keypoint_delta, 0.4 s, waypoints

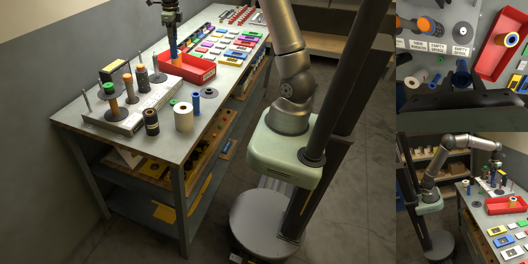R -114 432 1085, 0 100 0, 21 0 98, 41. Base. Camera 1546, -1 67 74, 100 1 0

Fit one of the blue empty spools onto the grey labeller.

R406468533500500505498500496 B500500500
